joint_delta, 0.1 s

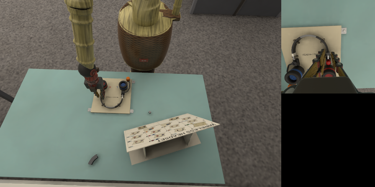R joints 34 28 48 88 0 16 -34, 440 -275 47, 0 0 -100, 0 -100 0, 22. Torso joints 368. Base. Camera 859 -20 887, -47 1 -88, -3 100 2

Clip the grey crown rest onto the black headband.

R497470489517500524503515 B500500500
